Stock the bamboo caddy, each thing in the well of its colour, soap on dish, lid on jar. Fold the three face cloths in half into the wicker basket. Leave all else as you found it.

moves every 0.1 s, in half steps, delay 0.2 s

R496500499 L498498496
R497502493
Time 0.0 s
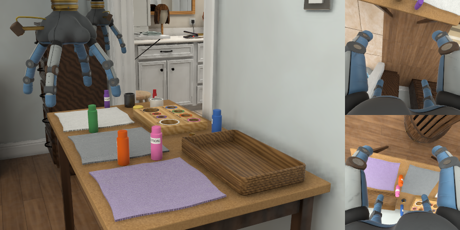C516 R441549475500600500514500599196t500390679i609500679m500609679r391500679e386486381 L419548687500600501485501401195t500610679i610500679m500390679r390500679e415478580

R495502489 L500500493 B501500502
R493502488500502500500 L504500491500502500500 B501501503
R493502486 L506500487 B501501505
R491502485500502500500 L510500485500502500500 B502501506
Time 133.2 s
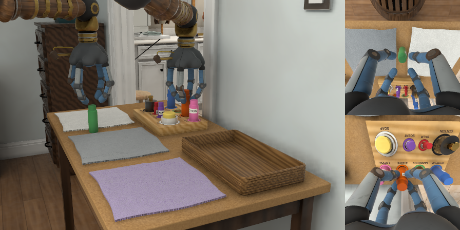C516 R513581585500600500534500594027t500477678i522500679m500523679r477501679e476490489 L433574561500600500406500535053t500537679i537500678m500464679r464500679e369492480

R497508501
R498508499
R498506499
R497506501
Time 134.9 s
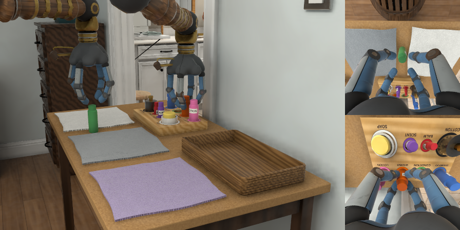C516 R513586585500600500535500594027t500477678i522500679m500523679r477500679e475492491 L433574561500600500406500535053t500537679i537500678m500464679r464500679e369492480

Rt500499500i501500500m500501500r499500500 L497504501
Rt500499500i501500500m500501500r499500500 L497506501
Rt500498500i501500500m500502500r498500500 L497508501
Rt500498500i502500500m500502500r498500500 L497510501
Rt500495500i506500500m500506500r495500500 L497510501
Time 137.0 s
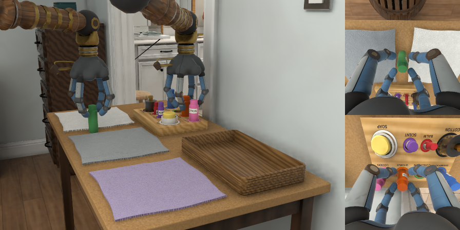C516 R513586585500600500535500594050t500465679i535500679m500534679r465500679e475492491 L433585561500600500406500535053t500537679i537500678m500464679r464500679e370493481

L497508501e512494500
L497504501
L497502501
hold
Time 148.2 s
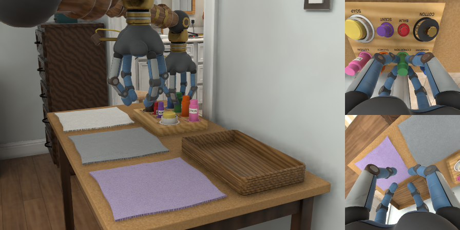C516 R480557488499600500582500557050t500465679i535500679m500534679r465500679e448495390 L506586599500600500406500535026t500523678i523500678m500478679r477500678e427487536

hold
hold
hold
hold
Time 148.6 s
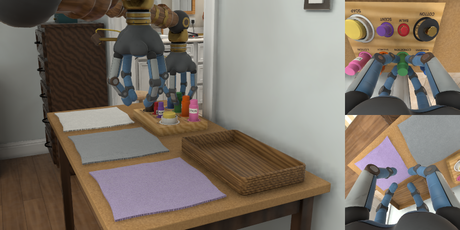C516 R480557488499600500582500557050t500465679i535500679m500534679r465500679e448495390 L506586599500600500406500535026t500523678i523500678m500478679r477500678e428487536

Lt499492496i490500495m499514493r513500493
Lt500497498i496500498m500506497r506500497
Lt500501500i501500500m500499500r499500500
Lt500501500i501500500r499500500
Lt500501500i502500500m500498500r498500500
Lt500502500i502500500m500498500r498500500
Lt500504500i504500500m500495500r496500500
Lt500510500i509500500m500489500r491500500
Lt500508500
Lt500505500m500493499
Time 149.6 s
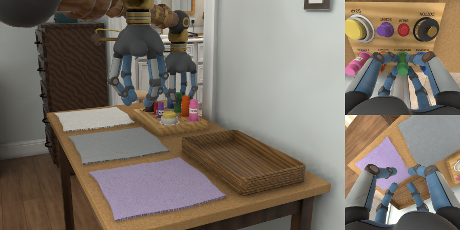C516 R480557488499600500582500557050t500465679i535500679m500534679r465500679e448495390 L506586599500600500406500535035t500528679i527500679m500473679r473500679e427487536

hold
Li502500500
hold
hold
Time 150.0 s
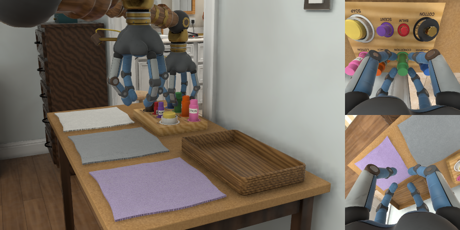C516 R480557488499600500582500557050t500465679i535500679m500534679r465500679e448495390 L506586599500600500406500535050t500535679i535500678m500465678r465500679e427487536

L497494501
L497488501
L497478501
L497466501
L497454501
L497444501
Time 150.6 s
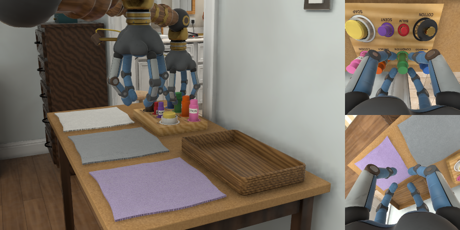C516 R480557488499600500582500557050t500465679i535500679m500534679r465500679e448495390 L506582599500600500406500535050t500535679i535500679m500465678r465500679e428486535

L497438501e511472490
L497436501e512468489
L494434498e509470487
L483436496e504478483
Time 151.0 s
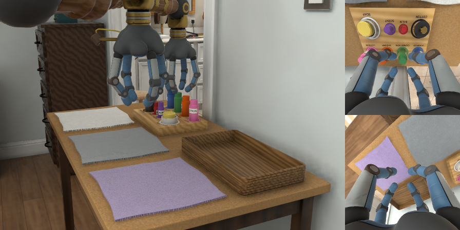C516 R480557488499600500582500557050t500465679i535500679m500534679r465500679e448495390 L506570599501600500406501535050t500535679i535500679m500465678r465500679e429480530

L471444490e495482471
L457456481e487488461
L446472477e478498457
L440486475e474506456
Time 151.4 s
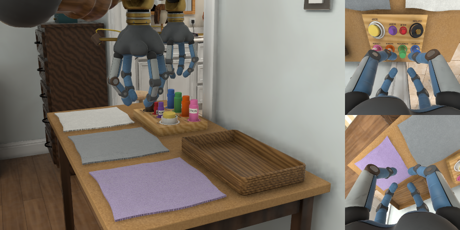C516 R480557488499600500582501557050t500465679i535500679m500534679r465500679e448495390 L502557598501600500406501535050t500535679i535500679m500465678r465500679e427476522

L438496474e470514459
L438500474e469514460
L438500474e467510459
L438500474e465508458
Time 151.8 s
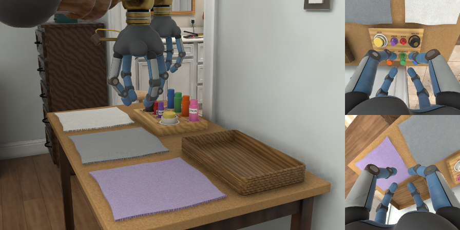C516 R480557488499600500582501557050t500465679i535500679m500534679r465500679e448495390 L489554591501600500406501535050t500535679i535500679m500465678r465500679e420478511

L440500475
L446500477
L455500480
L466498487
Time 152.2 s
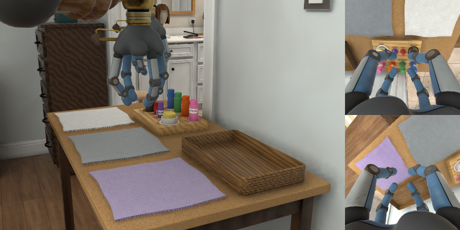C516 R480557488499600500582501557050t500465679i535500679m500534679r465500679e448495390 L476555586501600500406501535050t500535679i535500679m500465678r465500679e411481502

L477500492
L486500496
L491500499
hold
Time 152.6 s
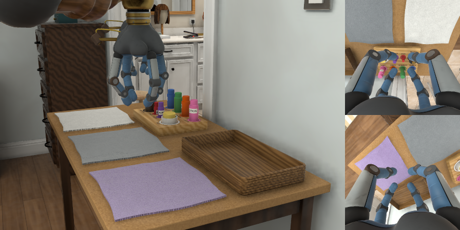C516 R480557488499600500582500557050t500465679i535500679m500534679r465500679e448495390 L470555583500600500406500535050t500535679i535500679m500465678r465500679e408482499

L497498501
hold
hold
hold
L496500502
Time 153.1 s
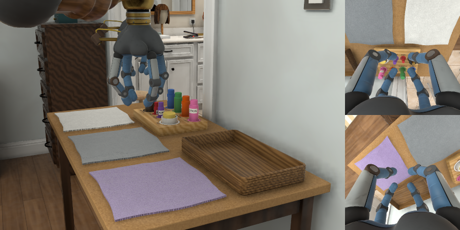C516 R480557488499600500582500557050t500465679i535500679m500534679r465500679e448495390 L470555582500600500406500535050t500535679i535500679m500465678r465500679e408482499

L495500504502500501500
L494500506
L494500506503498502500
L493500507503498502500
L493500507506500502500
L492500509506498502500
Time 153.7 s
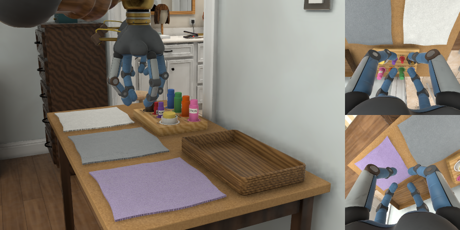C516 R480557488499600500582500557050t500465679i535500679m500534679r465500679e448495390 L469555583498600502406498534050t500535679i535500679m500465678r465500679e407483499

L491500511505498503500
L491500513507498504500
L491500513509498504500e493518507
L490500515509498504500e488522504
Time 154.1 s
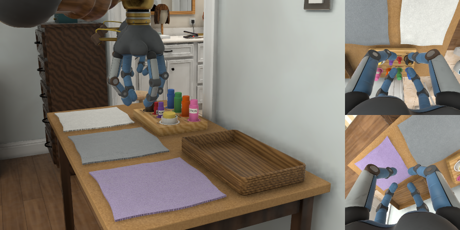C516 R480557488499600500582500557050t500465679i535500679m500534679r465500679e448495390 L468555586496600506406494533050t500535679i535500679m500465678r465500679e406485499

L487500516509498504500e491522506
L487500516511498505500e491520506
L488500518513498506500e490520508
L488498518513498506500e489522510
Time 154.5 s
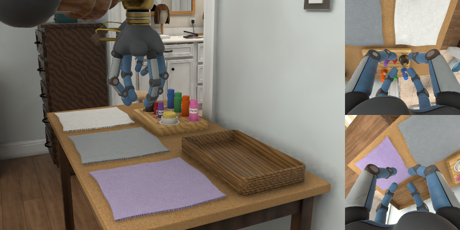C516 R480557488499600500582500557050t500465679i535500679m500534679r465500679e448495390 L466555589493599514405489530050t500535679i535500679m500465678r465500679e404489500

L488498518514496504500e489524510
L487498520516496505500e487526508
L487496523516498505500e486526510
L487496523516498505500e485526512
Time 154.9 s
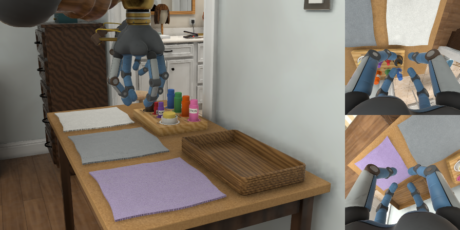C516 R480557488499600500582500557050t500465679i535500679m500534679r465500679e448495390 L464555593488596523405482527050t500535679i535500679m500465678r465500679e400495501

L487494523518496505500e485528512
L487492523520496506500e482530512
L486492525521496504500e481530514
L489490524521498504500e481530514
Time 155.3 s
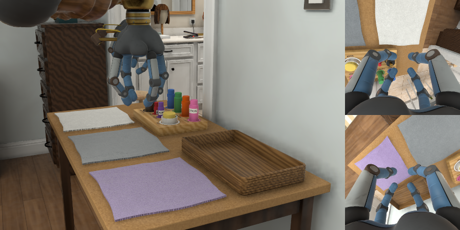C516 R480557488499600500582500557050t500465679i535500679m500534679r465500679e448495390 L461554599483592536406474521050t500535679i535500679m500465678r465500679e396501504

L489490524521498504500e480532516
L489486524524496504500e479532517
L489486524525496502500e476532518
L490484522525498502500e475532520
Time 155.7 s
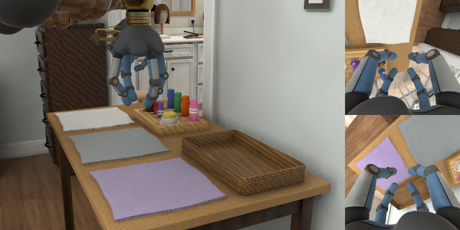C516 R480557488499600500582500557050t500465679i535500679m500534679r465500679e448495390 L459552604479584550406468514050t500535679i535500679m500465678r465500679e392508507

L490482522526500500500e475534520
L493480522528500501500e476534522
L494478520529498500500e476532525
L495476518530500498500e474532526
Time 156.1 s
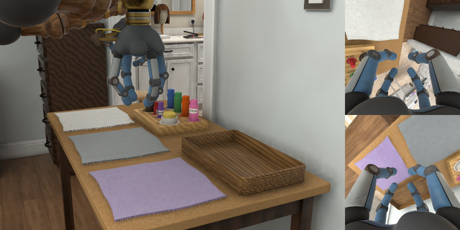C516 R480557488499600500582500557050t500465679i535500679m500534679r465500679e448495390 L458548610477573565407465506050t500535679i535500679m500465678r465500679e385515511

L495476516532500499500e472534527
L497474512532502499500e473532530
L498474511531502496500e472532532
L499472509532504495500e471532534
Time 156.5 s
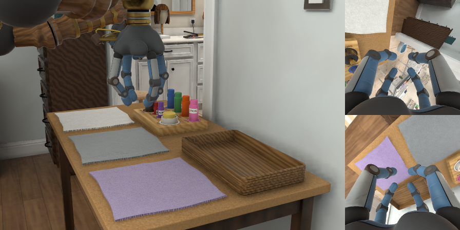C516 R480557488499600500582500557050t500465679i535500679m500534679r465500679e448495390 L457542614477556580406465498050t500535679i535500679m500465678r465500679e379523517

L501470506535506494500e470530535
L501470503535506494500e470530535
L503470499533506493500e470528538
L504468493534508491500
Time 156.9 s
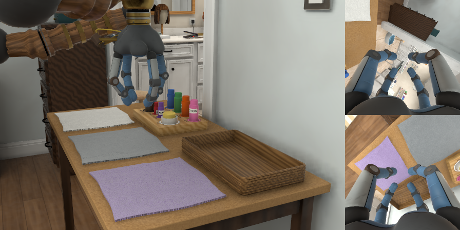C516 R480557488499600500582500557050t500465679i535500679m500534679r465500679e448495390 L458535616482535592405470493050t500535679i535500679m500465678r465500679e371530524

L504470491537510491500
L504472486535512490500
L507472483534516489500
L507474478535518487500
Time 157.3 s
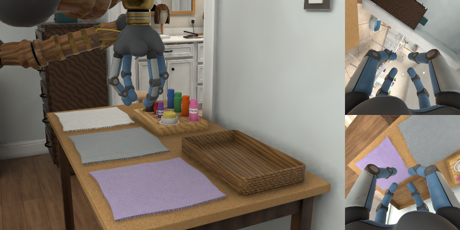C516 R480557488499600500582500557050t500465679i535500679m500534679r465500679e448495390 L460527614490510599403478492050t500535679i535500679m500465678r465500679e363536533

L506478476534518484500e471522555
L507484471530520479500e473520556
L509496472522524474500e474518555
L512512474509528468500e477514550
